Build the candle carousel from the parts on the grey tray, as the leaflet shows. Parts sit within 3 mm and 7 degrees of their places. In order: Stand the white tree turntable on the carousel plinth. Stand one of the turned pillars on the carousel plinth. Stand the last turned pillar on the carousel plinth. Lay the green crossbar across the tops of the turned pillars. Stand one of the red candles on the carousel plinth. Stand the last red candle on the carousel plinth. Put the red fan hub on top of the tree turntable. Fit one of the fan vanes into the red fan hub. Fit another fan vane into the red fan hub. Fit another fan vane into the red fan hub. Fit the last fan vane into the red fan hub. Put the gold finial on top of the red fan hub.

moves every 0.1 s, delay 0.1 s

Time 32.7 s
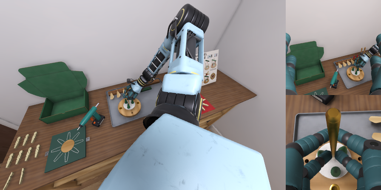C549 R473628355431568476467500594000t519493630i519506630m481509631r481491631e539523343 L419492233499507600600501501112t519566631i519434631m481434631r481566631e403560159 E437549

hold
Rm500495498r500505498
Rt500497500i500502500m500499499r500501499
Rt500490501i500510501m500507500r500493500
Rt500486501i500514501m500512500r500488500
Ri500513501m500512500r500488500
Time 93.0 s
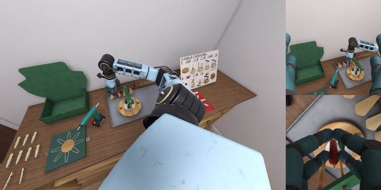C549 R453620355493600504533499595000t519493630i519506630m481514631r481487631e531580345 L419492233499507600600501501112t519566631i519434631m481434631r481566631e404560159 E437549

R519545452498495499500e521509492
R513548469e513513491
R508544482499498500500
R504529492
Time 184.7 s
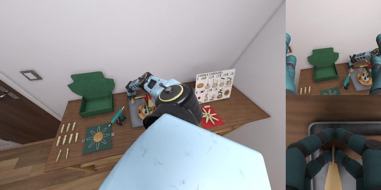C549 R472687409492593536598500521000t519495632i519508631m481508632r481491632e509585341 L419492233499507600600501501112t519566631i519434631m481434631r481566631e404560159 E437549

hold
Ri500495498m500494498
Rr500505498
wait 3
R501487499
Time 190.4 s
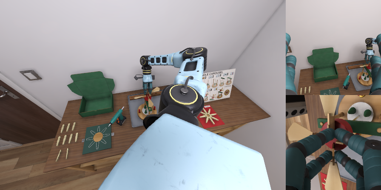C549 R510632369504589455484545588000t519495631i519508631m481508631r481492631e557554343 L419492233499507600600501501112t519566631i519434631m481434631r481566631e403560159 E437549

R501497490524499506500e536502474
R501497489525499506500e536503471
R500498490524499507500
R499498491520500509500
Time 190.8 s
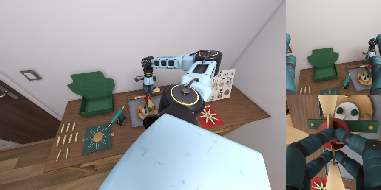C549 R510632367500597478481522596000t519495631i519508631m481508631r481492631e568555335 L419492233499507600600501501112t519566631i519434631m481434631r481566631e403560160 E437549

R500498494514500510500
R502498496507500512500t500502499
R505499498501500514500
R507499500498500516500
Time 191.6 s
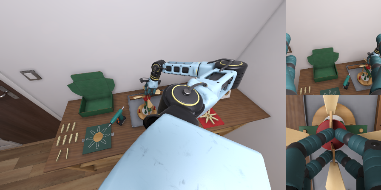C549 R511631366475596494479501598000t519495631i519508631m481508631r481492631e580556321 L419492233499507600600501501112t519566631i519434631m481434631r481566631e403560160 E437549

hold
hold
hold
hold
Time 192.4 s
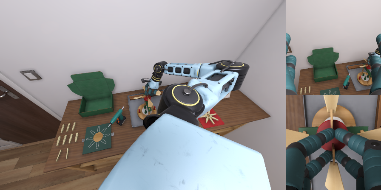C549 R512633366472596493479501598000t519495631i519508631m481508631r481492631e581557320 L419492233499507600600501501112t519566631i519434631m481434631r481566631e403560160 E437549

hold
hold
Rt500501499
hold
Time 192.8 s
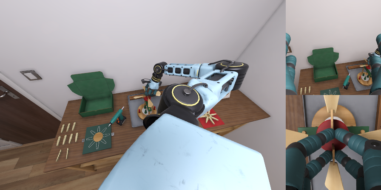C549 R512634366472596493479501598000t519496631i519508631m481508631r481492631e581557321 L419492233499507600600501501112t519566631i519434631m481434631r481566631e403560160 E437549

hold
hold
R500501499t500499500i500499499m500496498r500503499
Rt500492501i500506500m500503499r500496500
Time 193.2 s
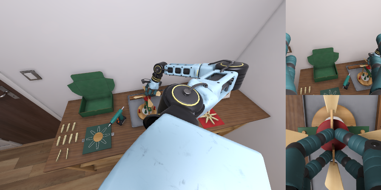C549 R512634366472596493479501598000t519495630i519508631m481508631r481492631e581557321 L419492233499507600600501501112t519566631i519434631m481434631r481566631e403560160 E437549

Rt500484501i500513500m500511500r500488500
Rt500483501i500514501m500514500r500487500
Rt500489500
R501499499
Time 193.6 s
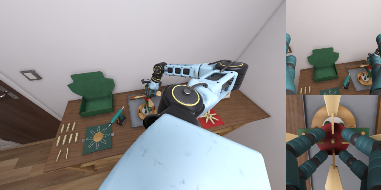C549 R512634366472596493479501598025t519479631i519520631m481518631r481482631e581557321 L419492233499507600600501501112t519566631i519434631m481434631r481566631e403560160 E437549

Rt500499500i500502500
hold
Rt500501500
Ri500499500
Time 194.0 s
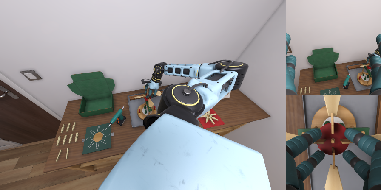C549 R512634366472596493479501598030t519477631i519523631m481522631r481478631e581557321 L419492233499507600600501501112t519566631i519434631m481434631r481566631e403560160 E437549

R501493499
R501482499e503502495
R500472502500504500500
R500467508501510501500
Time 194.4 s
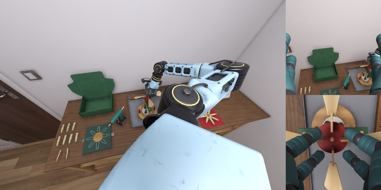C549 R512631366472596493479501598029t519477631i519522631m481522631r481478631e581557320 L419492233499507600600501501112t519566631i519434631m481434631r481566631e403560160 E437549

R499470515502517501500
R499478520503522502500
R499487524503525502500e499502501
R499492525504526502500
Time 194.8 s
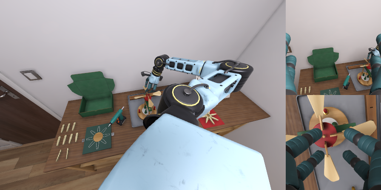C549 R511623371470596500497499600028t519477631i519522631m481522631r481478631e582556319 L419492233499507600600501501112t519566631i519434631m481434631r481566631e403560160 E437549

R499495525504526501500
R499495525504526501500
R500495524504525501500
R501495522504525502500
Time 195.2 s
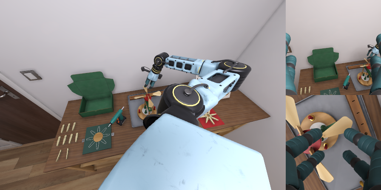C549 R511621380471595512525496597028t519478631i519522631m481522631r481478631e581557320 L419492233499507600600501501112t519566631i519434631m481434631r481566631e403561160 E437549

R504495521504526502500e499500502
R507495519504526502500e499502501
R509495518504526501500e500502500
R511495516504526501500
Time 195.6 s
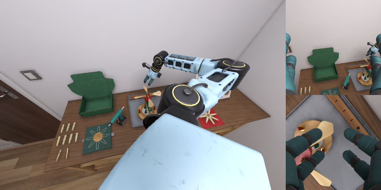C549 R512620387474594523551493586028t519478631i519522631m481522631r481478631e581556321 L419492233499507600600501501112t519566631i519434631m481434631r481566631e403560160 E437549

R512495515504526501500
R514495514505526501500
R515495513505526501500
R517495513504526501500e501503498
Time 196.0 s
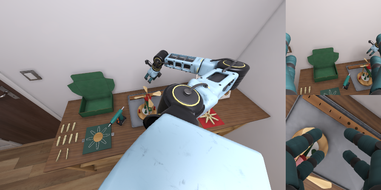C549 R516619392481592533573490568028t519478631i519522631m481522631r481478631e580556321 L419492233499507600600501501112t519566631i519434631m481434631r481566631e403561160 E437549

R518495512504526502500e501504498
R519495511504526502500
R521496510504526501500
R521495510504526501500
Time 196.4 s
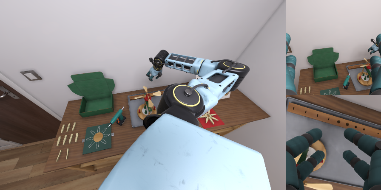C549 R521618397490591541589490544028t519478631i519522631m481522631r481478631e581557321 L419493233499507600600501501112t519566631i519434631m481434631r481566631e403561159 E437549

R522495510504526501500
R522495509504525501500
R523495508504525501500e500503500
R523495507504524501500
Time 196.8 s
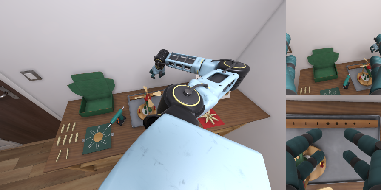C549 R528616400501589546598489517028t519478631i519522631m481522631r481478631e581557321 L419493233499507600600501501112t519566631i519434631m481434631r481566631e403561159 E437549

R521496507503522501500
R518496505503519501500
R513497504502514501500
R508498501
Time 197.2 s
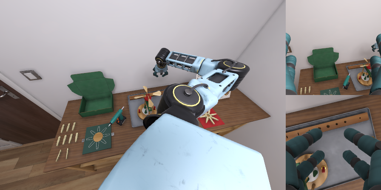C549 R535615403511587547599491494028t519478631i519522631m481522631r481478631e581557321 L419492233499507600600501501112t519566631i519434631m481434631r481566631e403560160 E437549

hold
hold
hold
hold
B500500495
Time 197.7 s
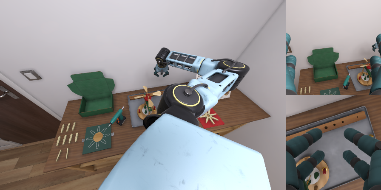C549 R536615403513587547599491489028t519478631i519522631m481522631r481478631e581557321 L419492233499507600600501501112t519566631i519434631m481434631r481566631e403560160 E437549

B500500482
B501499464
B501499448
B501499439
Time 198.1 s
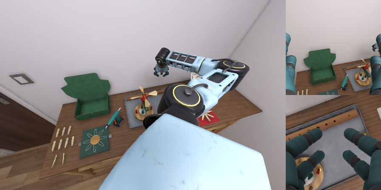C549 R536614403513587547599491489028t519478631i519522631m481522631r481478631e579557323 L419492233499507600600501501112t519566631i519434631m481434631r481566631e405560158 E437549

B501499438
B501499445
B501499459
B501500478
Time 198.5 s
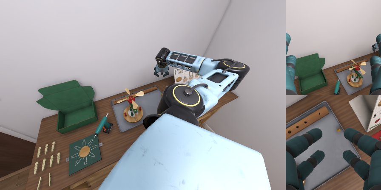C549 R536615403513587547599491489028t519478631i519522631m481522631r481478631e579557322 L419492233499508600600501501112t519566631i519434631m481434631r481566631e404560157 E437549

hold
hold
hold
hold
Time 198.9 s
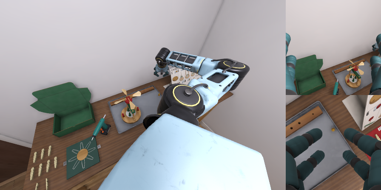C549 R536614403513587547599491489028t519478631i519522631m481522631r481478631e581557321 L419492233499507600600501501112t519566631i519434631m481434631r481566631e403560160 E437549

hold
hold
R501502499 L501502498
R500506498e500507500 L500507498e500507500
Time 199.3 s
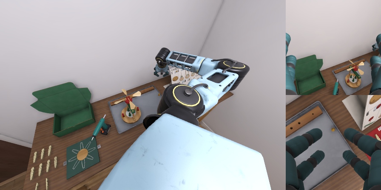C549 R536615403513587547599491489028t519478631i519522631m481522631r481478631e580557321 L419492233499507600600501501112t519566631i519434631m481434631r481566631e403560159 E437549

R500511498e500513500 L500512497e500512500
R500517498e500520500 L501518498e500518500
R501522499e500523500 L501523498e500523500
R501528499e500526500 L501529499e500529500
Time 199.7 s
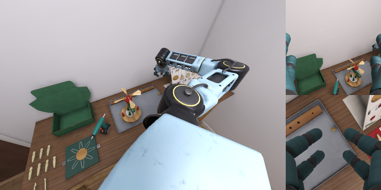C549 R536615403513587547599491489028t519478631i519522631m481522631r481478631e581556321 L419492233499507600600501501112t519566631i519434631m481434631r481566631e403560160 E437549

R501533499e500529501 L501534498e501534499
R500535499e500531501 L501535498e501535499
R500534499e500532500 L501534498e501534499
R501530498e500530500 L501530498e500530500
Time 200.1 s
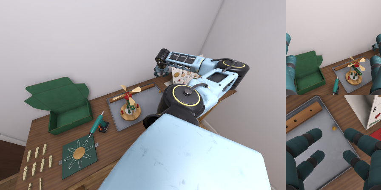C549 R536616403513587547599491489028t519478631i519522631m481522631r481478631e580555321 L419493233499507600600501501112t519566631i519434631m481434631r481566631e403560159 E437549

R501527498e500529500 L501528498e500529500
R501527498e500528500 L501528498e500529500
R501527499e500528500 L501528498e500528500
R500528499e500529500 L501529498e500529500
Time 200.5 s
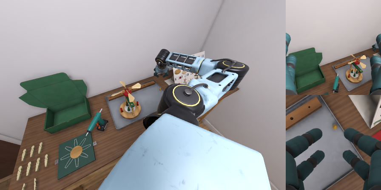C549 R536616403513587547599491489028t519478631i519522631m481522631r481478631e580556321 L419494233499507600600501501112t519566631i519434631m481434631r481566631e403561159 E437549

R500527499e500529500 L501528498e500528500
R500526499e500528500 L501527498e500527500
R501526499e500527500 L501526498e500526500
R501526499e500527500 L501526498e500526500
